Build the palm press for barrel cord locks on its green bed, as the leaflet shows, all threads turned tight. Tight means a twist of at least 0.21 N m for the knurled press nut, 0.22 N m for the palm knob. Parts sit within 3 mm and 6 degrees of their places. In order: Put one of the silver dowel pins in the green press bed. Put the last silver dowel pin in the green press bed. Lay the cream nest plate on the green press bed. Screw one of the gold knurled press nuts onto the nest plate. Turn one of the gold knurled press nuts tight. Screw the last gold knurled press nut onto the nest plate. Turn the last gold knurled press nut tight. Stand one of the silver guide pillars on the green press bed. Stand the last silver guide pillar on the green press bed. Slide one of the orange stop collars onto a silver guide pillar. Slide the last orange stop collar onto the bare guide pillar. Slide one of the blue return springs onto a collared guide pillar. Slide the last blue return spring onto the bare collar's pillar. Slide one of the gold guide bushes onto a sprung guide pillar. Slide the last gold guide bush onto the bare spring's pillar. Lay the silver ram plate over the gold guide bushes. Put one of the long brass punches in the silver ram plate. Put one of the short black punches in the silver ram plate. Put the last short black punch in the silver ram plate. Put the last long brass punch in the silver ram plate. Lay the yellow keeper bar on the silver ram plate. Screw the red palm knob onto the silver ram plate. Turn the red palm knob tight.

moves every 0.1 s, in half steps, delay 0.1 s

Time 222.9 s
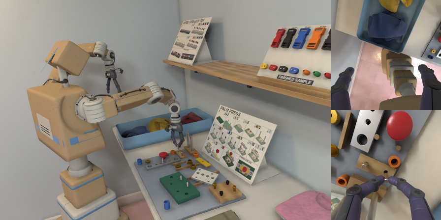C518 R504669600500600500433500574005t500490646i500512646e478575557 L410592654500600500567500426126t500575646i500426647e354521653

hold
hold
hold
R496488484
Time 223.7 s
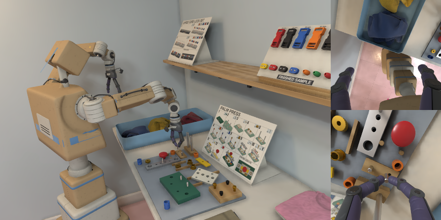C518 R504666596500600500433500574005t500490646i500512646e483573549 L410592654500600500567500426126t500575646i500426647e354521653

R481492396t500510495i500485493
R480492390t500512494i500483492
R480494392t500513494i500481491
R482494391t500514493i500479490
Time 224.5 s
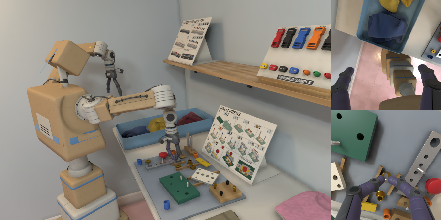C518 R497664551500600501434500575004t500491645i500511646e491569503 L410592653500600500567500426126t500575646i500426647e354521653

R482496391
R482496391t500511495i500482492 L496498500
R483498393498502500500t500513494i500480491
R483498409i500479490
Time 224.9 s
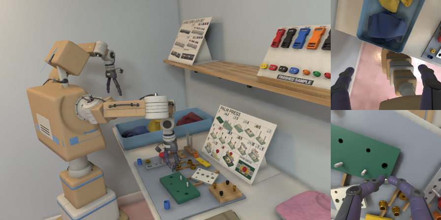C518 R494664528500600501434500575004t500491645i500511646e484572480 L410592653500600500567500426126t500575646i500426647e354521653

R485502431
R491510461
R496516484t500511495i500482492
R498510496t500507497i500489495
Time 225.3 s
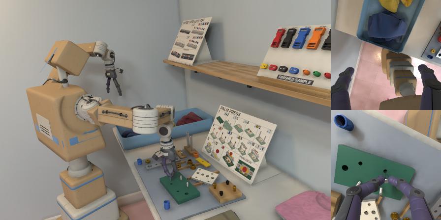C518 R491665514500600501435500576004t500491645i500511646e476578467 L410592653500600500567500426126t500575646i500426647e354521653

Rt500505498i500491497
hold
hold
hold
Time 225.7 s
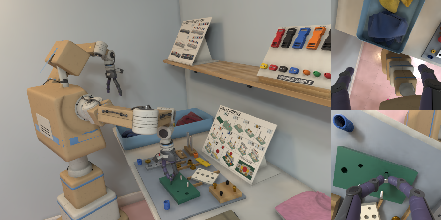C518 R491667513500600500435500576005t500490646i500512646e476578467 L410592654500600500567500426126t500575646i500426647e354521653

hold
R499496504
hold
hold
hold
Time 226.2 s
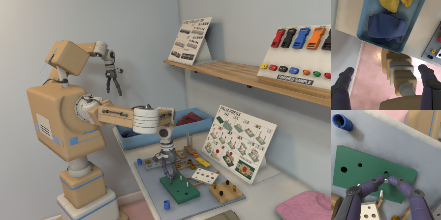C518 R491667513500600500435500576005t500490646i500512646e476578467 L410592653500600500567500426126t500575646i500426647e354521653

R498498500
R498502502
R498504502
R496504500
R496504500
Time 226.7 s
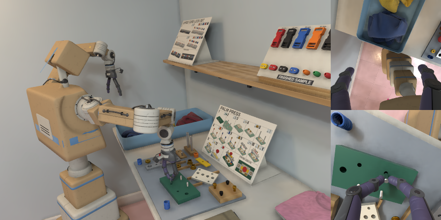C518 R492668514500600500435500576005t500490646i500512646e476578468 L410592653500600500567500426126t500575646i500426647e354521653

R496504500
R498502500
R498502500
R498504500
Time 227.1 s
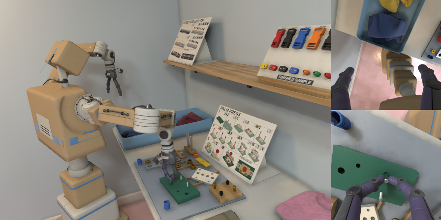C518 R492669514500600500435500576005t500490646i500512646e477578468 L410592653500600500567500426126t500575646i500426647e354521653

R496506500t500507497i500489495
R496506500t500506498i500490496
R498508500
R498506500
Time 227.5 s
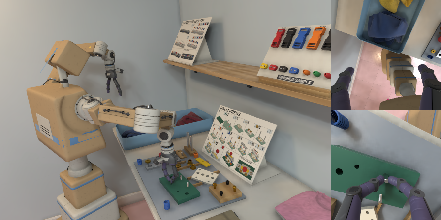C518 R491671514500600500435500576005t500490646i500511646e477578469 L410592653500600500567500426126t500575646i500426647e354521653

R498504500
hold
hold
Rt500507497i500490496
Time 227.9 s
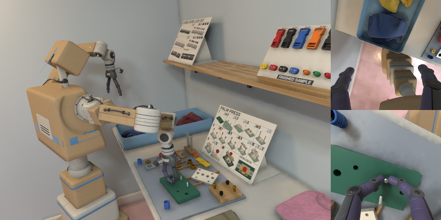C518 R492672514500600500435500576005t500489646i500511646e477578469 L410592653500600500567500426126t500575646i500426647e354521653

Ri500491496
hold
Rt500503499i500495498
Rt500499500i500499500
Rt500498500i500502500
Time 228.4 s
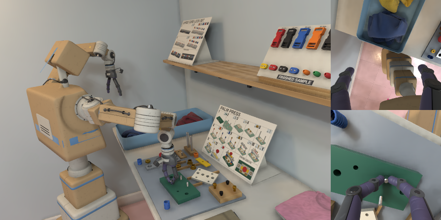C518 R492672514500600500435500576006t500489646i500512646e477578469 L410592653500600500567500426126t500575646i500426647e354521653

Rt500496500i500504500
Rt500493500i500507500
hold
Ri500503500
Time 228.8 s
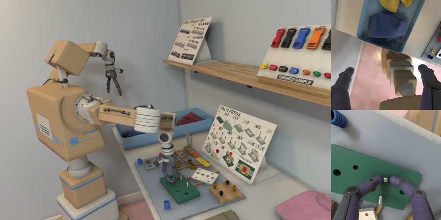C518 R492672514500600500435500576016t500483646i500516646e477578469 L410592653500600500567500426126t500575646i500426647e354521653

Rt500499500
R496494500
R498490500
R498482500
R498474498
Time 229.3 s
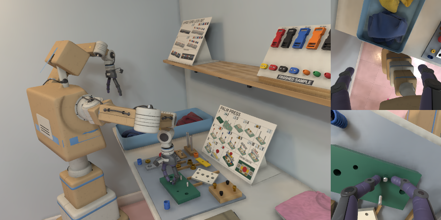C518 R491672514500600500435500576021t500481646i500518646e477578469 L410592653500600500567500426126t500575646i500426647e354521653

R499466508
R503456526
R509460555500500500500
R519476586
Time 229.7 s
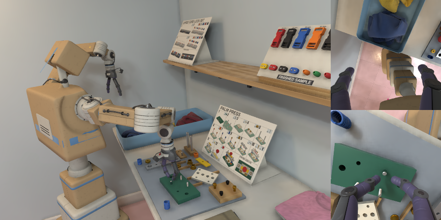C518 R492667515500600500435500576021t500481646i500518646e478577469 L410592653500600500567500426126t500575646i500426647e354521653

R524494608
R524500614
R523502616
R522500614
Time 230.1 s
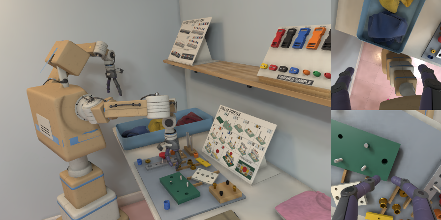C518 R497664536500600499435500576020t500481646i500518646e488572489 L411592654500600500567500426126t500575646i500426647e354521653

R524500614
R524502614
R524502612
R524500614
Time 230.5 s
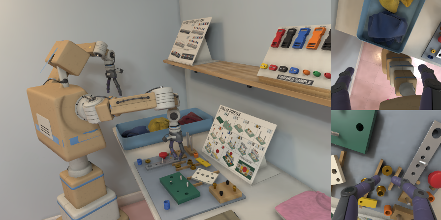C518 R502664557499600499435500576020t500481646i500518646e492571513 L410592654500600500567500426126t500575646i500426647e354521653

R521500606
R517502589
R514504567
R509508541
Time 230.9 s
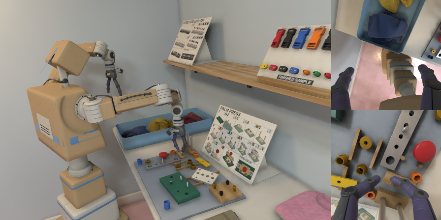C518 R507666582499600500435500576020t500481646i500518646e488574536 L410592654500600500567500426126t500575646i500426647e354521653

R502508520
hold
hold
hold
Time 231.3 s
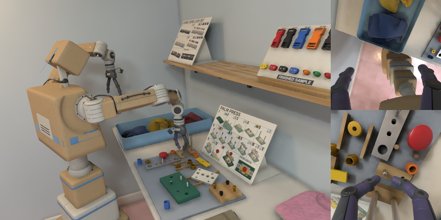C518 R508667588500600500435500576020t500481646i500518646e485576544 L410592654500600500567500426126t500575646i500426647e354521653

hold
hold
hold
R497498494
hold
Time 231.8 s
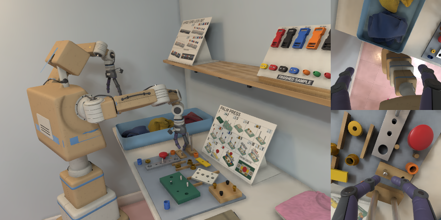C518 R509667588500600500435500576020t500481646i500518646e486576543 L410592654500600500567500426126t500575646i500426647e354521653

R498498496
hold
hold
R496508499
R496518499
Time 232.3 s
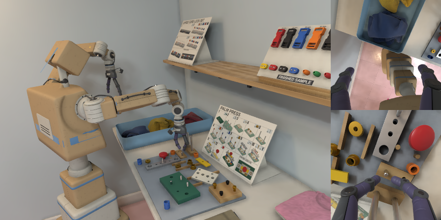C518 R509668587500600500435500576020t500481646i500518646e486576543 L410592654500600500567500426126t500575646i500426647e354521653

R498526498
R498524500
R498520498
R498510498
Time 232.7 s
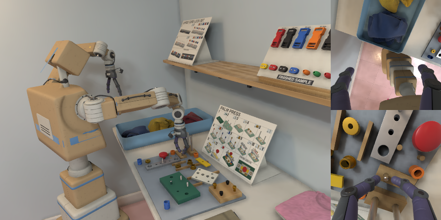C518 R509673587500600500435500576020t500481646i500518646e485579544 L410592654500600500567500426126t500575646i500426647e354521653

hold
R496498499
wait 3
Rt500506500i500496500
hold
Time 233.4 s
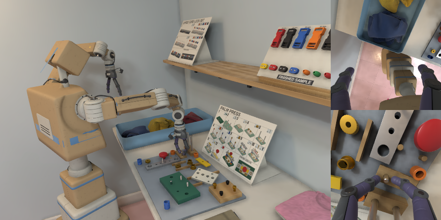C518 R509675587500600500435500576020t500481646i500518646e485580544 L410592654500600500567500426126t500575646i500426647e354521653

Rt500506499i500496500
Rt500506499i500496500
Rt500505500i500496500
Rt500504500i500496500
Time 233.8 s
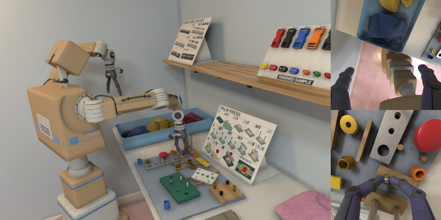C518 R509675587500600500435500576008t500489646i500514647e485580544 L410592654500600500567500426126t500575646i500426647e354521653

Rt500502499i500495498
Rt500507496i500487494
Rt500512493i500479489
Rt500514493i500479490
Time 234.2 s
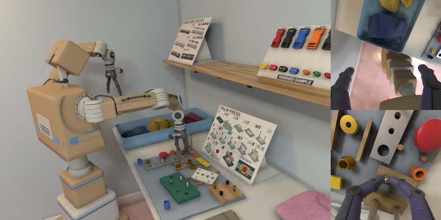C518 R509675587500600500435500576006t500490646i500512646e485580544 L410592654500600500567500426126t500575646i500426647e354521653

R496494499
R496484499
R498472496t500509496i500486494
R496460484500502500500t500505498i500492497e506470485
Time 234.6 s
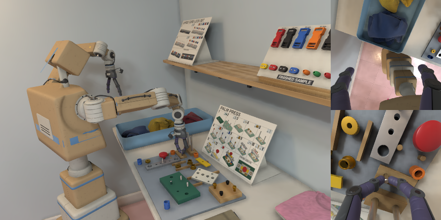C518 R509673587500600500435500576004t500491645i500511646e485580544 L410592654500600500567500426126t500575646i500426647e354521653

R494452467
R490458435500502500500i500491497
R486470407t500507497i500489496
R485480393500502500500t500509496i500486494
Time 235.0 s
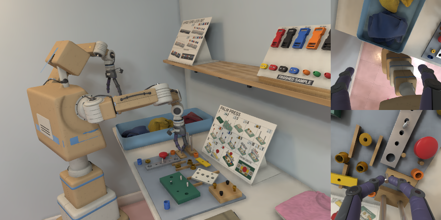C518 R508665578501600500436500577005t500490645i500512646e489573534 L410592654500600500567500426126t500575646i500426647e354521653

R484484391t500510495i500484493
R484484391t500512494i500482492
R484484389498502502500t500513494i500480491
R485484393t500514494i500479490
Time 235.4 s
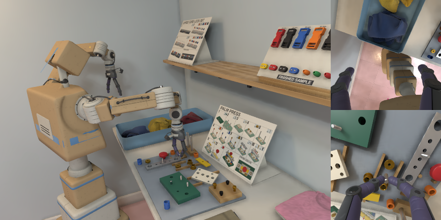C518 R505662555501600501437500577004t500491645i500512646e492571510 L410592653500600500567500426126t500575646i500426647e354521653

R485486393e480498404
R485486393i500480490e472498407
R485486393500502500500
R485490393t500512494i500482491
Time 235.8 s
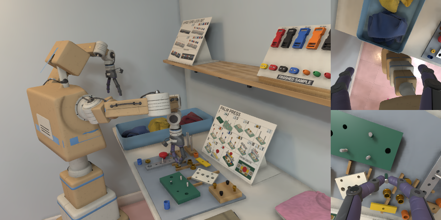C518 R502659533501600501437500578004t500491645i500511646e487570488 L410592653500600500567500426126t500575646i500426647e354521653

R485498393498502500500t500513493i500480490
R485510393498502500500
R485518397
R487522413498502500500
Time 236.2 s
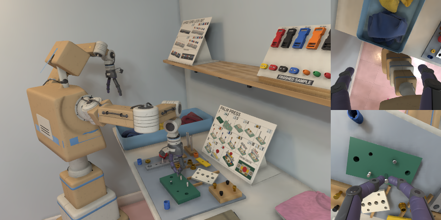C518 R500661510501600501439499579004t500491645i500511646e476577468 L410592653500600500567500426126t500575646i500426647e354521653

R490524435e465514464
R493522461498502500500t500509496i500486494e482502482
R496518480t500505498i500492497e495496495
R497510492
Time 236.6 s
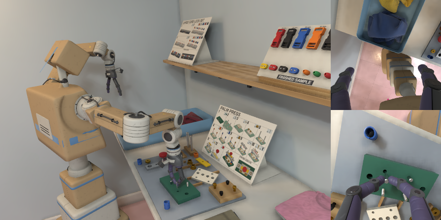C518 R498665499500600501439499579004t500491645i500511646e468581459 L410592653500600500567500426126t500575646i500426647e354521654

hold
hold
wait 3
R497494504
hold
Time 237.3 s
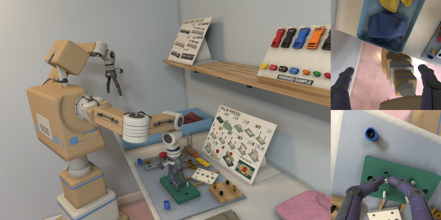C518 R498667498500600500440500580005t500490645i500512646e468581458 L410592653500600500567500426126t500575646i500426647e354521654

hold
hold
R498498500
R498502500
R498504500
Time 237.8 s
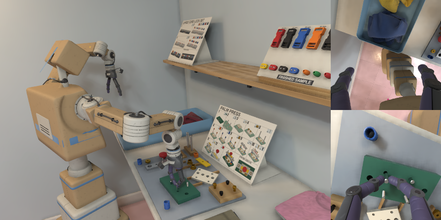C518 R498667498500600500440500580005t500490645i500512646e468581459 L410592653500600500567500426126t500575646i500426647e354521654

R498506500
R498504498
R498504498
R498502500
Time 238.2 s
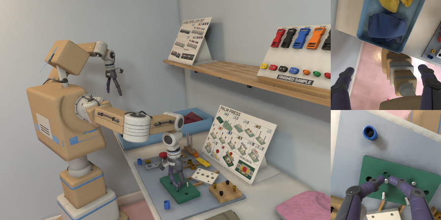C518 R498669498500600500440500580005t500490645i500512646e468580459 L410592653500600500567500426126t500575646i500426647e354521654

R498502500
R498502500
R496506500t500507497i500490496
R498496500t500508496i500488495
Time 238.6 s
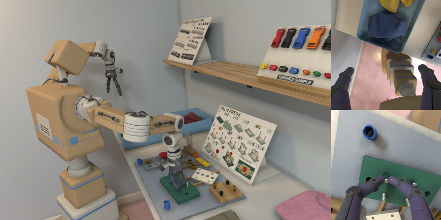C518 R499670498500600500440500580005t500490645i500512646e468580459 L410592653500600500567500426126t500575646i500426647e354521654

Rt500507497i500490496
hold
R496496500
hold
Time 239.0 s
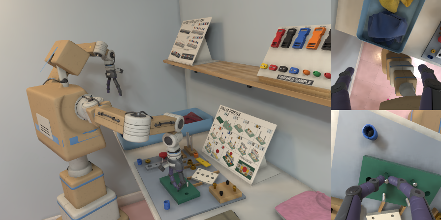C518 R499670498500600500440500580005t500490645i500512646e468580459 L410592653500600500567500426126t500575646i500426647e354521654

hold
Rt500506498i500491497
R498494500
R498492500
